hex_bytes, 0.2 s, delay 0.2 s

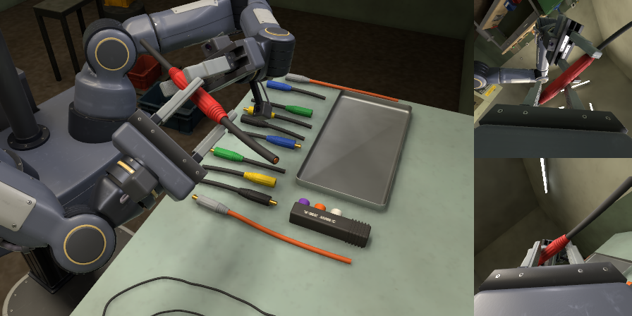R -32 303 447, 64 -36 69, 73 58 -38, 49. L -75 303 502, -63 -19 -75, 66 -64 -40, 46. Camera 640, 0 66 75, 100 -1 0

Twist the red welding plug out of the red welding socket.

8138108187487948ED9F78008008008008008009DE
